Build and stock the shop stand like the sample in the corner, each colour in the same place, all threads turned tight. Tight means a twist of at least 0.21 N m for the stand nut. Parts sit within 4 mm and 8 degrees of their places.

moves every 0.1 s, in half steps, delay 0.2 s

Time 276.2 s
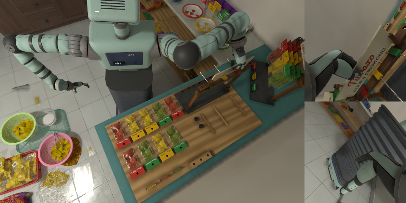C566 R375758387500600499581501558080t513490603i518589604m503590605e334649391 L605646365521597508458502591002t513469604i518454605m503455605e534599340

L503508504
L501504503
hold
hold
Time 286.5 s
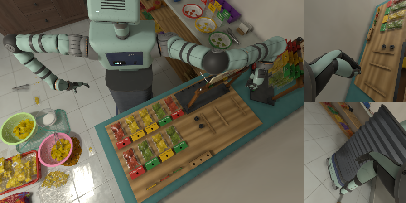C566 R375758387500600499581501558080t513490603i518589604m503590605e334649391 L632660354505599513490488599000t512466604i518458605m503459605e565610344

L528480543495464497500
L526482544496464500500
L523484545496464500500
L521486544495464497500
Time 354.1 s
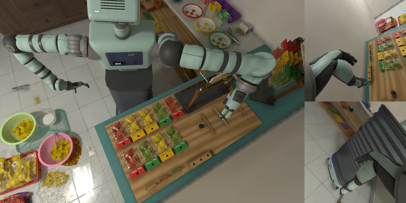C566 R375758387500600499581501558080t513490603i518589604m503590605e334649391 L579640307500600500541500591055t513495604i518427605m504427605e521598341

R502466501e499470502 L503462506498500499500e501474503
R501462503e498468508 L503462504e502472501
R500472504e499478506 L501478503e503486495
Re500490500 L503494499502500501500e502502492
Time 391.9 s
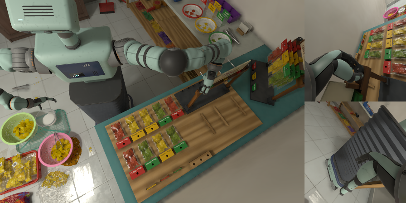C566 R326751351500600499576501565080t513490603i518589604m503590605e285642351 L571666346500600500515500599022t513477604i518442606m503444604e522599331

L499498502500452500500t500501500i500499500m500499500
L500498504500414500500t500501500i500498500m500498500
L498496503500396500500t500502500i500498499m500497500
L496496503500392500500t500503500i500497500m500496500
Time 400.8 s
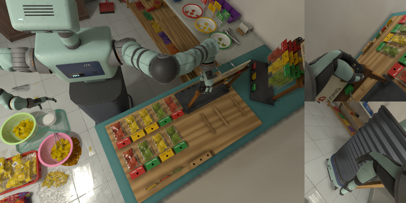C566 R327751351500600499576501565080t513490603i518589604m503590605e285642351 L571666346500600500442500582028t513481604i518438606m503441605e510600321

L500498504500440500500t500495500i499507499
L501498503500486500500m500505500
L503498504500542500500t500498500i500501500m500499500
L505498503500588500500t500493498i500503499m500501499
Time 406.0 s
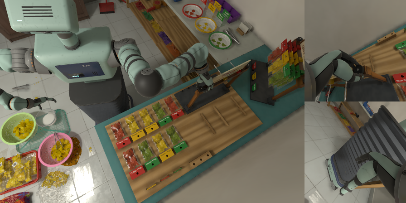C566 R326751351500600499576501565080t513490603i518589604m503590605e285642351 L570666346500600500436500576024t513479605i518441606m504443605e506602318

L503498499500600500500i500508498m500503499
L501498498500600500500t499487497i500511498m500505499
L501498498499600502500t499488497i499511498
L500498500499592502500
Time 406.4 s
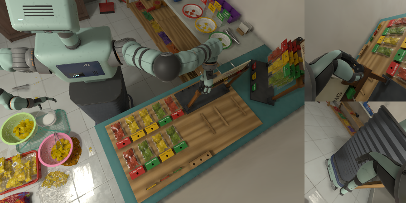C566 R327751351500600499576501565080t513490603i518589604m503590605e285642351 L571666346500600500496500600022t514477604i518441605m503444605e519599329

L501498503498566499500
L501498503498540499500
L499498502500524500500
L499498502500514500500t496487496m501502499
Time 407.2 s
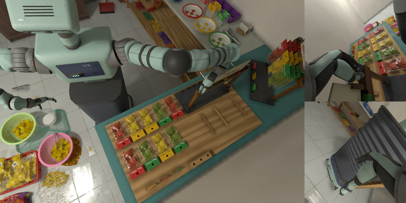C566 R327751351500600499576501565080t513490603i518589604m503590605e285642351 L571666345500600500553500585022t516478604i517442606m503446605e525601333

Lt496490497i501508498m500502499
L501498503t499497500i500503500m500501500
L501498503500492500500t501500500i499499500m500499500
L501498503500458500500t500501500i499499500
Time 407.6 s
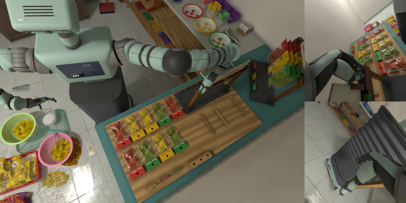C566 R327751351500600499576501565080t513490603i518589604m503590605e285642351 L571666345500600500553500585022t515478604i518441606m503445605e525601333

L500498504500424500500t500502500i500498500m500498500
L498498503500408500500t500503500i500497500m500497500
L498498503500402500500t500503500i500497500m500496500
L498496503500402500500
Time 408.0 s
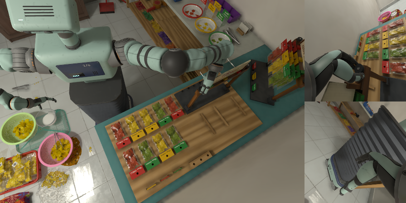C566 R327751351500600499576501565080t513490603i518589604m503590605e285642351 L571666346499600500496500600028t515481605i517438606m503443605e521599330

L498496503500404500500m500497500
L498498503500404500500t499501500i501501500
L497498505502404501500t498501500m500498500
L498498503502406501500
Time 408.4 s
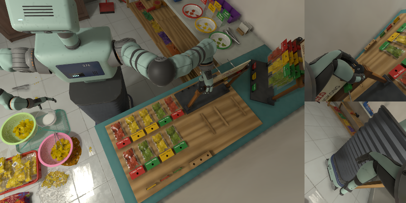C566 R326751351500600499576501565080t513490603i518589604m503590605e285642351 L571666346500600499436500577032t515483604i517437606m503440605e508601319

L499498502501412498500t498497500i500504499m500502500e426542452
L499498502501444498500t499495500i500507499m500504500
Li500506500m500504500
Lt500496500i500499500m500504500
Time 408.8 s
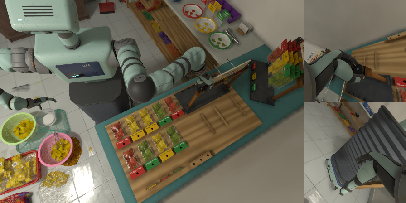C566 R326751350500600499576501565080t513490603i518589604m503590605e285642351 L570666346500600500403500526028t513481604i518441605m503440605e495609310

L503500502t500501500m500504500
Lm500504500
L502498501500500500500m500505500
Lt500494499i500503500m500501500
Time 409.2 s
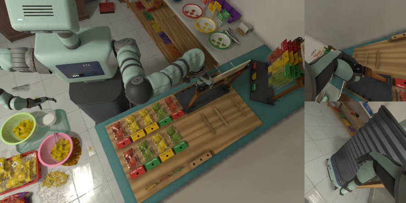C566 R326751351500600499576501565080t513490603i518589604m503590605e285642351 L570666346500600500403500525025t513480605i518440605m503445605e494609309

Lt501484496i500509498m500503498
Lt501482495i500511498m500504498
Lt501482495i500511497m501506497
Lt502480493i499513496m501507497
Lt502477492i499516495m501509497
Lt502477491m500508497
L501498503500502500500t502476491i499517495m500509497
L501498503500516500500
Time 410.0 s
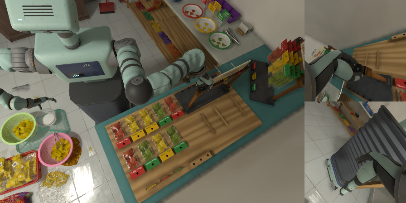C566 R326751351500600499576501565080t513490603i518589604m503590605e285642351 L570666346500600500403500525020t513477604i518442605m504446605e494609309

L502498501500530500500
L502498501500536500500t502474490i500518494m501509496
L501498503500534500500t501471488i500521493m501510496
L499498502499520502500t500468485i500523491m501510495
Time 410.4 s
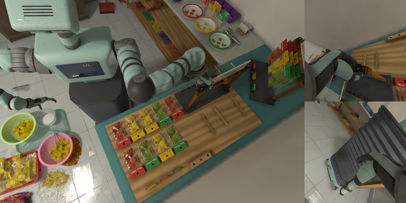C566 R326751351500600499576501565080t513490603i518589604m503590605e285642351 L570666346500600500408500539019t515476604i517442605m503447605e498607312

Lt499467483i499524490
L500498500500502500500t498467484
hold
L499498502500504500500t497471487i503522492m501509496
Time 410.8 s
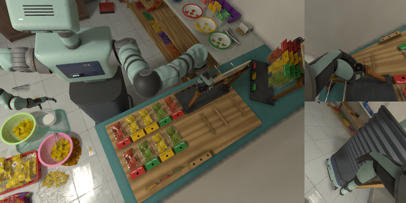C566 R327751351500600499576501565080t513490603i518589604m503590605e285642351 L570666346500600500414500550018t517475604i515442605m503448604e500605313

L500498504500514500500t496475490i504519494m501507497
L502498505500522500500t496472487i504521492m501509496
L501498503498518499500t496469485i502524491m501510496
Lt496467484i500525490
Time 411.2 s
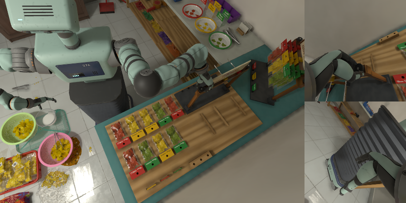C566 R327751351500600499576501565080t513490603i518589604m503590605e285642351 L570666346500600500417500556019t517476604i516442605m503448604e503604315

L499498502
Li496524491
hold
L501498503500512500500
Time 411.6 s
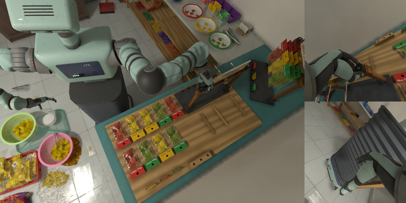C566 R327751351500600499576501565080t513490603i518589604m503590605e285642351 L571666346500600500420500561018t515476604i521442605m504448605e504603316

L500498504500522500500
L501498503500526500500
L501498503499526502500
L499498502499518502500
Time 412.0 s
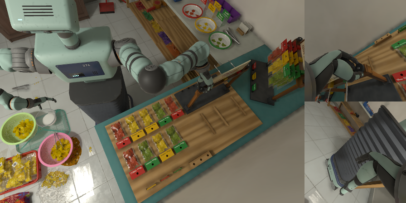C566 R326751351500600499576501565080t513490603i518589604m503590605e285642351 L571666347500600500427500568018t515476604i520442605m503448605e506602318

hold
hold
L499498502500514500500
L499498502500526500500
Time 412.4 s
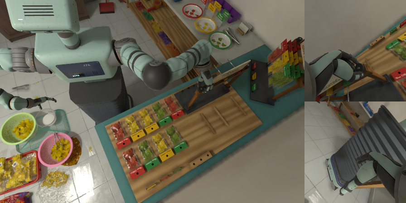C566 R327751351500600499576501565080t513490603i518589604m503590605e285642351 L571666347500600499433500575018t515476604i520442605m503448605e508601319

L499498502500520500500
hold
L499498502500504500500
Li497525490
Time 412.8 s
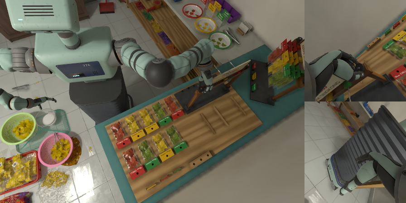C566 R327751351500600499576501565080t513490603i518589604m503590605e285642351 L571666347500600500442500582018t516476604i520441605m503448605e510600321

L499498502500504500500
L499498502500512500500
L499498502500520500500
hold
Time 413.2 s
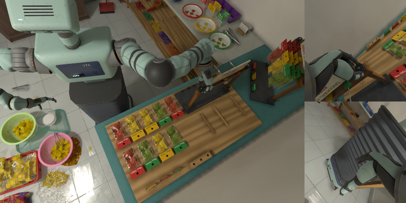C566 R327751351500600499576501565080t513490603i518589604m503590605e285642351 L571666347500600500444500583018t516476604i521442605m503448605e511600322

L499498502500506500500
L497498501
hold
Lt497474489i497519493m501506497
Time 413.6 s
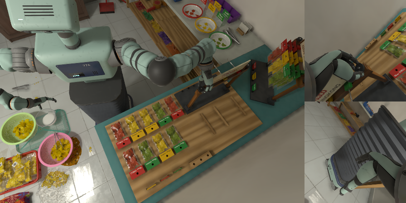C566 R327751351500600499576501565080t513490603i518589604m503590605e285642351 L571666347500600500450500586019t517476604i520441605m504448605e512600323

Lt498491497i498507498m500502499
Lt500501500i500499500m500499500
Li501499500m500499500
Lt499501500i502498500m500498500
Lt499502500i501498500m500498500
L499498502500500500500t498506500i500495500m500492500
Lt497509500i498493500m500488500
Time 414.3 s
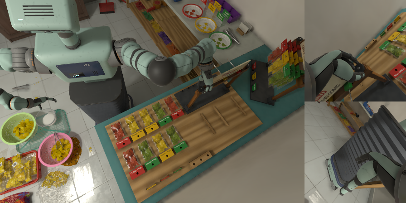C566 R327751351500600499576501565080t513490603i518589604m503590605e285642351 L571666347500600500450500587024t517479604i521438605m503446605e512600323

Lt497506500i498496500m500489500
Li498500500m500495500
Li498503500
Lt499500500m500501500
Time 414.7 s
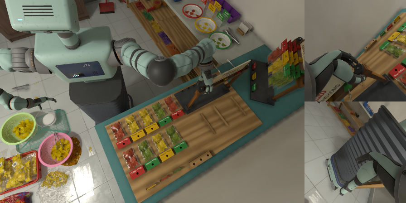C566 R326751351500600499576501565080t513490603i518589604m503590605e285642351 L571666346500600500450500587039t514486604i519433605m503434605e512600323

hold
L501482503
L501456503
L505456482499498497500t500495500i500505500m500505500
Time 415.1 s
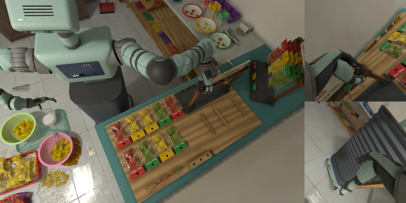C566 R327751351500600499576501565080t513490603i518589604m503590605e285642351 L571665347500600500450500587038t513486604i518436605m503435605e512599323

L516484447495498493500t500490500m500510500
L523514421491496488500i500506500m500510500
L525534411492496486500t500496500i500506500m500504500
L521542409493496484500i500503500
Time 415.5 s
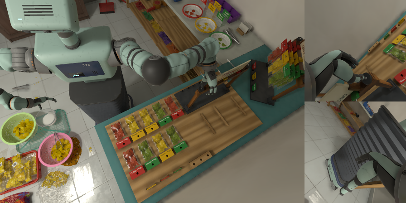C566 R326751351500600499576501565080t513490603i518589604m503590605e285642351 L574661336505600497449505586024t513478604i518441606m503443605e506599319

L515544408493494484500t500497499i500503499m500501500
L509544406494492485500t500499500i500502500
L505544404496492486500t500498500i500503500m500501500
L500542402498492487500t500495499i500505499m500501500
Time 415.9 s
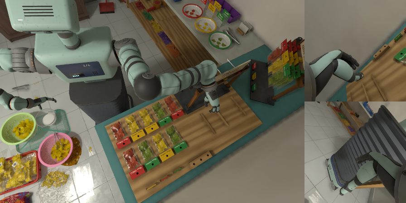C566 R327751351500600499576501565080t513490603i518589604m503590605e285642351 L578671315516598493446514583018t513476604i518445605m503445605e498610310

L497538400500492488500t499500500i500501500e448558471
L492536399500492491500i500499500
L487534401502492492500
L482534401505494496500
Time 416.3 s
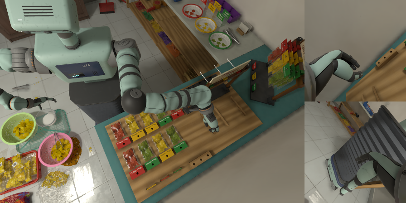C566 R326751351500600499576501565080t513490603i518589604m503590605e285642351 L577680293524597495443518580016t513475604i518447605m503446605e487623304

L480534401505496498500
L474536403504498500500e480532495
L468538406504502505500
L459540413504506509500
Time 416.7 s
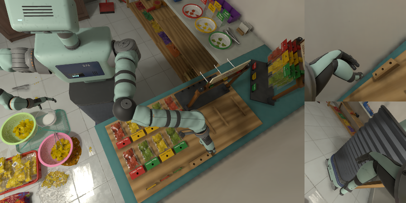C566 R326751351500600499576501565080t513490603i518589604m503590605e285642351 L573688270525597500440515579017t512476604i518446605m503446605e480633301

L453544421502508513500
L444546428500510516500
L436548439499512518500
L425548449499510518500
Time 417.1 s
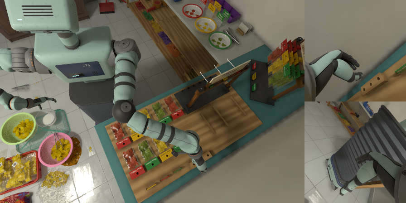C566 R326751351500600499576501565080t513490603i518589604m503590605e285642351 L560700250515599501444507583017t512476604i518446605m503446605e480638301

L421546458499508518500
L416544466498508515500e472512500
L411542475499506511500e461512501
L418534482498504508500e457514503
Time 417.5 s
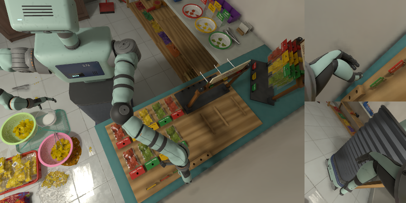C566 R326751351500600499576501565080t513490603i518589604m503590605e285642351 L543709242504600501449501586017t512476604i518446605m503446605e475641301

L437524490e469506503
L463514497e484500500
L486506501
L499500502
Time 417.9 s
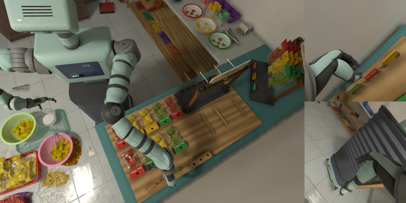C566 R326751351500600499576501565080t513490603i518589604m503590605e285641351 L529715239501600500450500587017t512476604i518446605m503446605e467643302

hold
hold
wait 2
L503496504
hold
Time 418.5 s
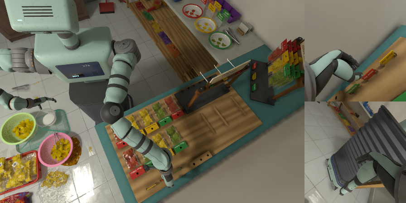C566 R326751351500600499576501565080t513490603i518589604m503590605e285641351 L529716239500600500450500587017t512476604i518446605m503446605e467643302

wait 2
L501516503501500503500
L501538503e517520498
L502548501e515526502
L502546501t500498500i500502500m500502500e512532502
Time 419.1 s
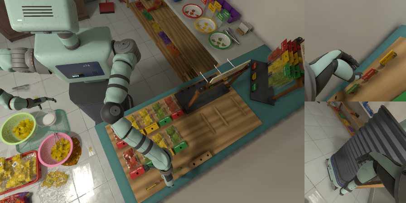C566 R326751351500600499576501565080t513490603i518589604m503590605e285641351 L529720239499600500450499587017t512476604i518446605m503446605e469645301

L501538503m500501500
L501526503t501495499i500503499m500501500
L501512503498502499500t500497500i500504500m500504500
Lt500497500i500504500
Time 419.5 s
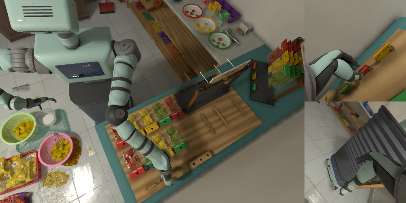C566 R326751351500600499576501565080t513490603i518589604m503590605e285641351 L529729238499600500450499587014t513474604i518448605m503447605e471650302

L501498503t500498501m500504501
Lt500497500i500504500m500505500
Lt500496500i500504500m500505500
Lt500496500i500504500m500506499
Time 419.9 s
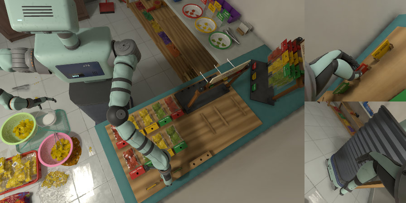C566 R326751351500600499576501565080t513490603i518589604m503590605e285641351 L529729238500600500451500587007t513471604i518452605m503451606e471651302

Lt500496500i500505500m500505500
Lt500499500i500501500m500501500
L501494503t500495498i500503499m500501499
L501478503t501493497i500503498
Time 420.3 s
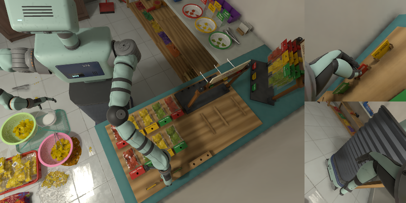C566 R326751351500600499576501565080t513490603i518589604m503590605e285641351 L529729238500600500451500587000t513469605i518456606m503456606e471651302

L504454505500498500500t501491497i500505498m501504498
L517432507500496500500
L533418511499494497500t500493498e501450498
L557422521498488492500i499505498e511456497
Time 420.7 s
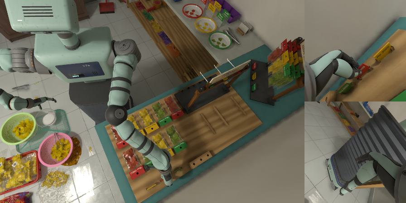C566 R326751350500600499576501565080t513490603i518589604m503590605e285641351 L529723239500600500450500587000t513467604i518456605m503456605e469645301

L578430528498484487500
L584436531498482487500
L584436531496482486500
L581436536494482485500
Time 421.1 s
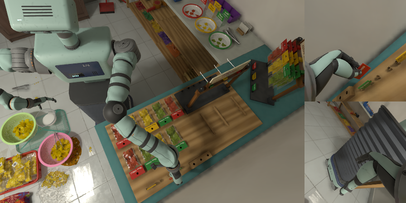C566 R326751351500600499576501565080t513490603i518589604m503590605e285641351 L543707243507600499442505581000t513468604i518456605m504456605e472637301

L580434538495480484500e521480500
L579434540495480484500e522480501
L578434541495482484500e519482504
L576436545495482481500
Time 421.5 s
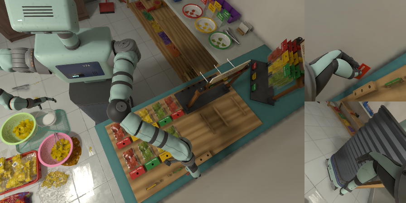C566 R326751351500600499576501565080t513490603i518589604m503590605e285641351 L561693250518598497432515572000t513468604i518456605m504456605e477633301

L573436546495482481500
L572434547493480480500
L571434549493482480500
L570434551493482480500
